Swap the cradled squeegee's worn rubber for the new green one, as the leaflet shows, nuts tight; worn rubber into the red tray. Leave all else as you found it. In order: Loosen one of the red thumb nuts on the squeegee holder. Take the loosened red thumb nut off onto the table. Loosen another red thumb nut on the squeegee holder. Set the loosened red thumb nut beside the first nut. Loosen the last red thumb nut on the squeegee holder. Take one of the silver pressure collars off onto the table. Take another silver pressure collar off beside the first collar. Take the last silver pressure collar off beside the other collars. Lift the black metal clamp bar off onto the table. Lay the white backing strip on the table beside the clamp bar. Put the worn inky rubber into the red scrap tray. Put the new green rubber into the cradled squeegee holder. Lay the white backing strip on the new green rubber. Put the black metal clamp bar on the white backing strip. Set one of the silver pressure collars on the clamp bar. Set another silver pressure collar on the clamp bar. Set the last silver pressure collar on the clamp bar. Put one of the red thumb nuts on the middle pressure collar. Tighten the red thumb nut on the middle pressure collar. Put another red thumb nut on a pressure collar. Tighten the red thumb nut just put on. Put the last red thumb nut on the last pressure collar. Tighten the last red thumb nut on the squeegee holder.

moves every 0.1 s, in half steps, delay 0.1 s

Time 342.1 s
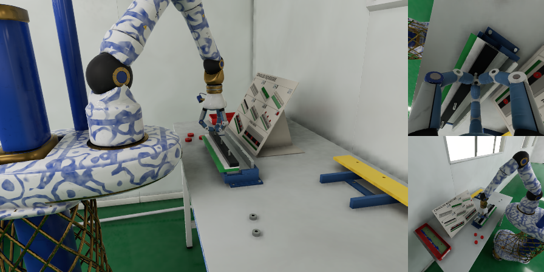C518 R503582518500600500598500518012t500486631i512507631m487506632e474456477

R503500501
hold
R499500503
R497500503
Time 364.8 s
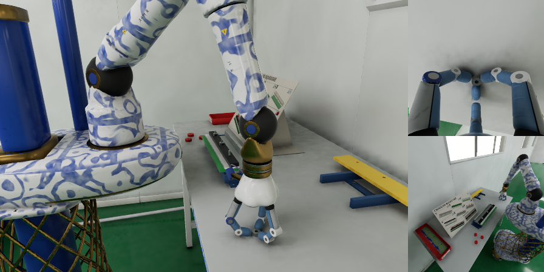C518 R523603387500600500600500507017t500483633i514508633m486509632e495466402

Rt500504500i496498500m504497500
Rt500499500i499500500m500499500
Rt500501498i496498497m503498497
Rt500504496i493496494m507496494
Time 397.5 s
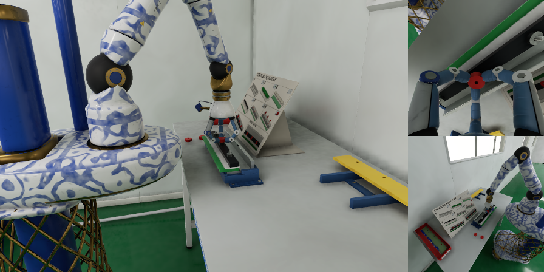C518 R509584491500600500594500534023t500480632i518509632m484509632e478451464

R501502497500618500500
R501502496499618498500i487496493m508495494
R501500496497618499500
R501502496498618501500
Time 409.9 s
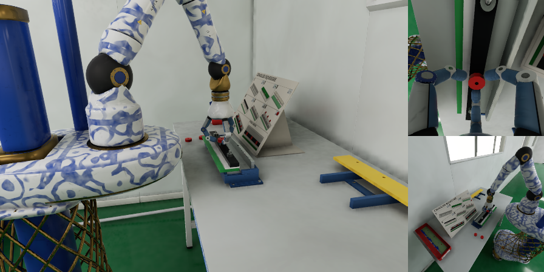C518 R508584491501600500600499499036t500474632i522513633m477513632e475451467

R500498500500384500500
R500498500500384500500
R500500500500384500500
R500500500498384501500
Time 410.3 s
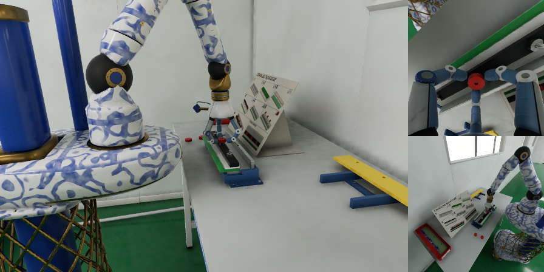C518 R508584491501600501566499575036t500474632i522513633m477513632e480451461

R500500500498384501500
R500500500500384500500
R500500500501384502500
R499500498500384500500
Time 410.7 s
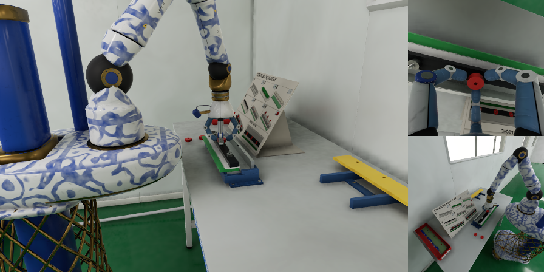C518 R508584491500600500486500599036t500474632i522513633m477513632e485453455

R500500500500384500500
R498500501500384500500
R500500500500384500500
R500500500502384499500
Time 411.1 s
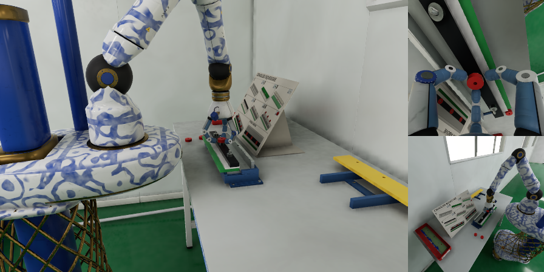C518 R508584491500600500416500554036t500474632i522513633m477513632e490455448

R500498500502384499500
R500498500500384500500
R498500501499384498500
R500500500501384497500t500502500i498499500m502499500
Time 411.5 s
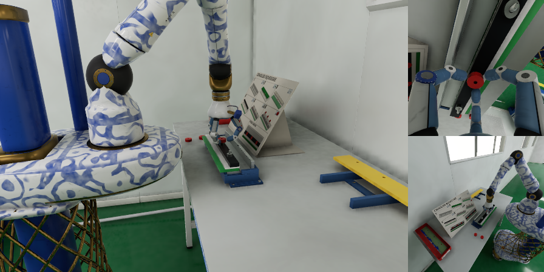C518 R508584491500600500404500472036t500474632i522513633m477513632e496458441

R500500500502384499500t500505500i495498500m504498500
R500500500500386500500
R500500500500402500500t500504500i495497500m504498500
R500500500502426499500t500503500i500499499m504497500
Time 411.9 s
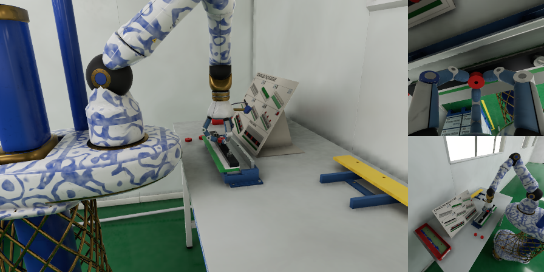C518 R508584491500600500454500411027t500479632i518512633m481511632e501463434

R500500500502458499500t500500501i501499499m504497500
R500500500500484500500t500499500i499498499m501500500
Rt500502498i494495497m504498497
Rt500505496i490493495m507497495
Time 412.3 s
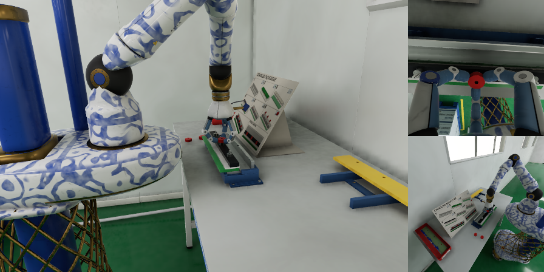C518 R508584491500600500472500404026t500479632i518512633m483510633e502465433

R501500502500504500500t500506496i490493494m508496494
R499498503500522500500t500508496i488492492m511494493
R498498501500548500500t500508496i486491491m512493492
R498498501500576500500t500509495i485490489m514492491
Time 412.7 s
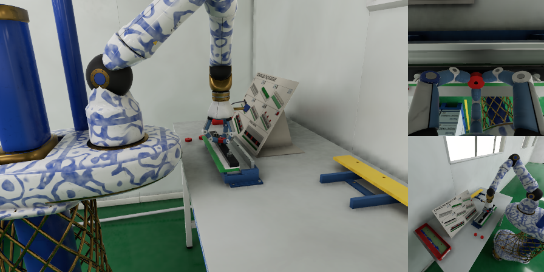C518 R508585491500600500456500410023t500480632i517510632m484510631e501463434

R500498500500598500500t500510494i484491488m514491490
R500498500498608501500
R500498500499610503500m513491490
R499498498501612502500
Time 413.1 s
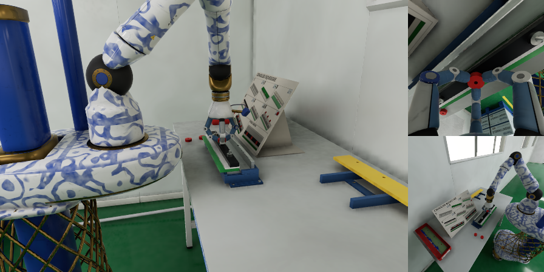C518 R508585491500600500406500465023t500480632i517510632m484509632e496459440

R499498498500612500500
R499498498498610501500
R499498498498610501500
R499498498499610503500
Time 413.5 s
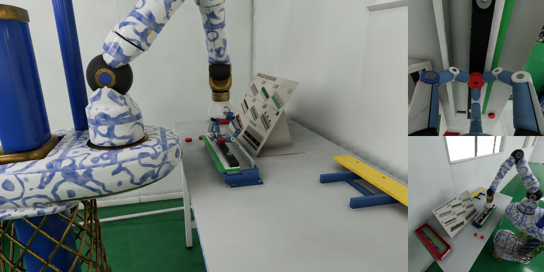C518 R509585491500600501410500544023t500480631i517510632m484509632e491455447

R497498499499610503500
R497498499498610501500
R497498499498610501500
R497498497500610500500
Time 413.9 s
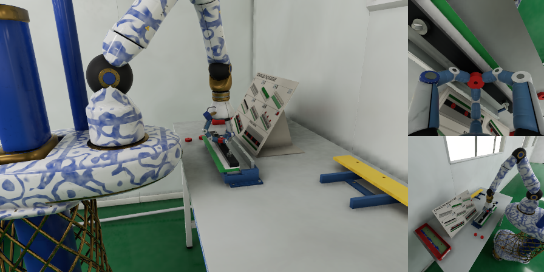C518 R509584491501600500470500595023t500480632i517510632m484509632e486453454

R499498498500610500500
R497498499501612502500
R497498499501612502500
R497498499500610500500
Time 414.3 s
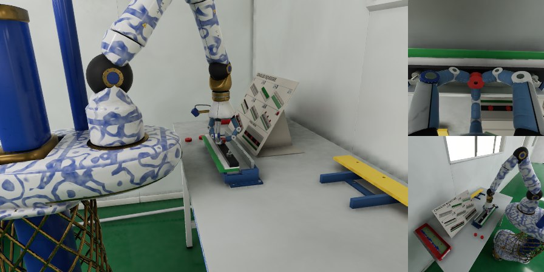C518 R509584491500600500549500587023t500480631i517510632m484509632e481452460

R499498498500610500500
R499498498500610500500
R497498499500610500500
R498498501500610500500
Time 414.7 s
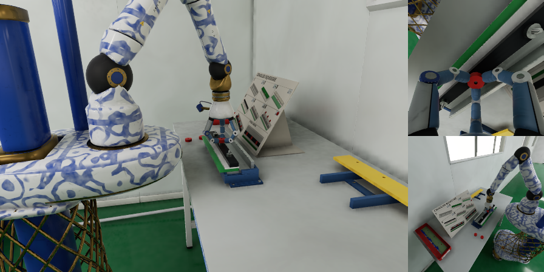C518 R509584491500600499597500524023t500480631i517510632m484509632e477452466

R500498500500610500500
R500498500500610500500
R500498500499610498500
R502498499499610498500
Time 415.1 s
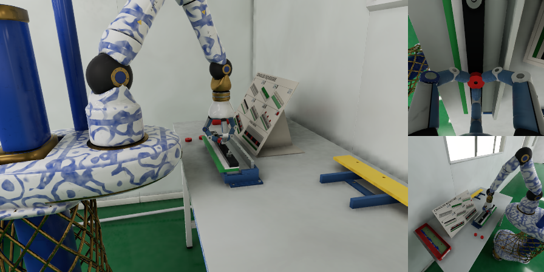C518 R508584491499600499585500447023t500480632i517509632m485510632e473452471

R502498499499612498500i483493488m512489491
R502498499500612500500
R502498499499608498500
R502498499499584498500
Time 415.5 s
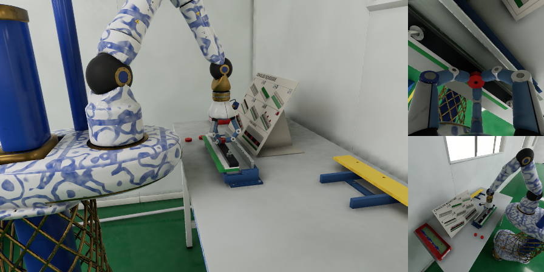C518 R508585491498600500521500402023t500479632i519507632m486512632e469453477

R501498497499558498500i481497488m510486490
R501498497500542500500i479499488
R499496498500538500500i480502489m509485490
R499496496500538500500
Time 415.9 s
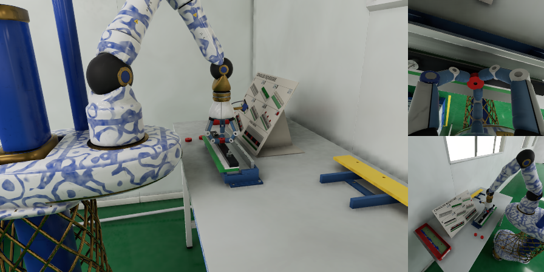C518 R508585491498600500485500401022t500480632i518502632m486513632e467454479

R500500500500490500500i480505489m509482490
hold
Ri480505489m509481490
hold
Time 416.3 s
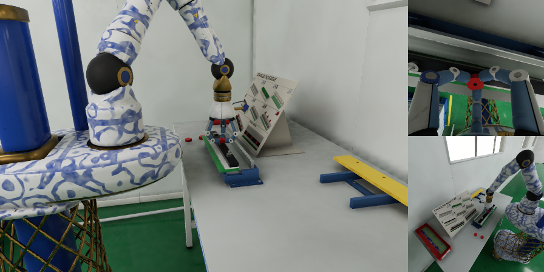C518 R509585491498600500490500401022t500480632i516504631m484511632e468454479

hold
Rt500506497i489500494m508492495
R496498499500504500500t500501499i498500499m502498499
R496498499500506500500t500499500i501500500m500501500
R497498499500506500500t500499500i500501500m499500500
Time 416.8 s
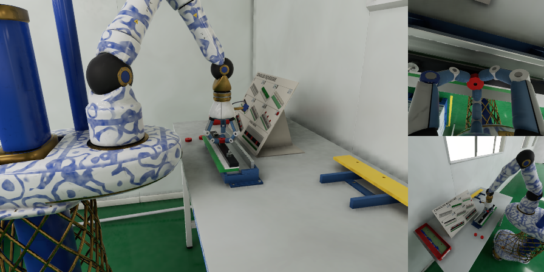C518 R508585492498600500487500401024t500479632i519504632m483512632e467454479

R497498499500506500500t500498500i500502500m498500500
R497496499t500498500i500503500m497500500
R499486498t500493500i506507500m493503500
R499474504500494500500t500493500i507509499m494502500
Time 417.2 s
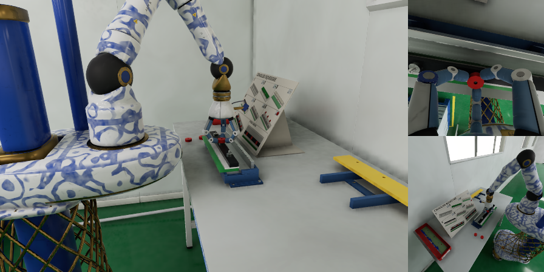C518 R508583491498600500485500401031t500475632i521507632m480513633e466453479

R492460526502472499500t500496500i506509500
R484456552502446499500i502504500
R478470577499424498500i499501501m499500500
R474490594499408498500
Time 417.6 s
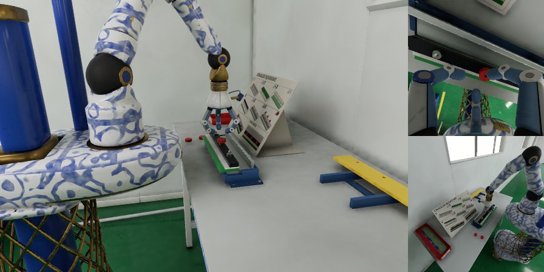C518 R505576501499600500520501402042t500471632i526514632m476514633e461450477

R472500595500402500500
R472500590503400501500
R475498585503400501500
R476500583502400499500
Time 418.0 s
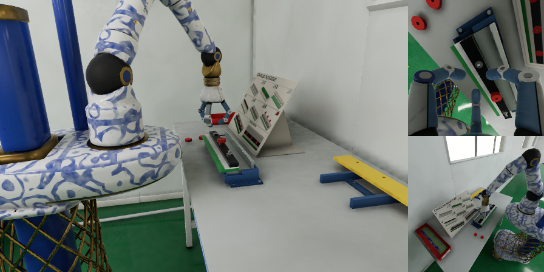C518 R499575520499600499581501441041t500471632i525514633m475514633e461454482

R476500583502400499500
R475500581502400499500
R476504583502400499500
R475510585502400499500
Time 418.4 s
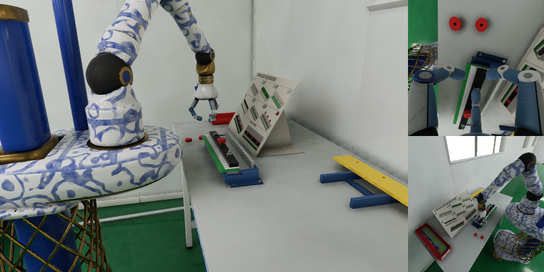C518 R494576538500600499599500511041t500471632i525514633m475514633e463459487

R475530581502402499500
R477550574503404501500
R484570552501414502500
R492580530500430500500
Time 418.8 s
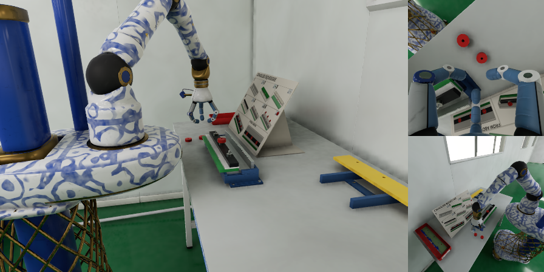C518 R490585553500600499569500572041t500471632i525514633m475514633e469470495

R496566512502452499500
R499542503502474499500
R499518498502490499500
hold
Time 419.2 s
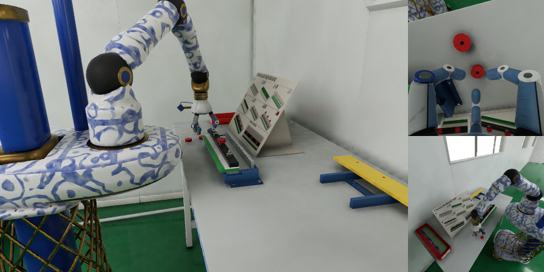C518 R489595555500600500550500587041t500471632i525514633m475514633e471477499

hold
hold
R500508500
R499516503
R497522503
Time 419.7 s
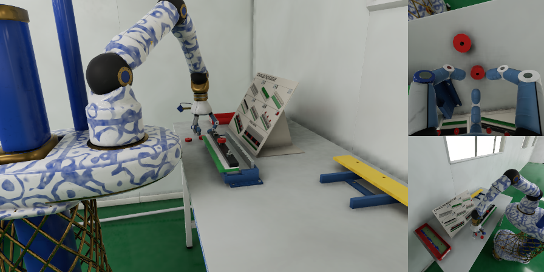C518 R489597555500600500550500587041t500471632i525514633m475514633e472478500

R497524503t500503501i497499500m502499500
R498524501t500505501i495498500m504498500
R500518500t500505500i495497500m504498500
R502510499t500504500i496497500m504498500
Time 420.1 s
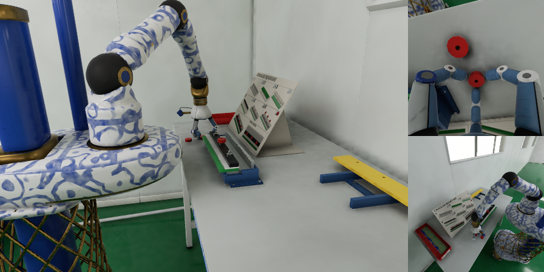C518 R489602555501600500550500587034t500475633i522513633m478513633e472481501

Rt500503500i496497500m504497500
Rt500503500i495497500m504497500
Rt500503500i495498500m504497500
Rt500500499i498499499m502499499
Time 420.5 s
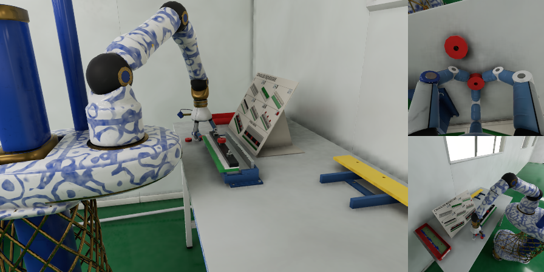C518 R489602555501600500550500587026t500479633i517510634m481510633e472481501

R499500498t500503497i494497495m506497496
R499498498500498500500t500506495i490494492m510495493
R500486500500494500500t500507496i489494493m511495493
R500470500500486500500i490495494
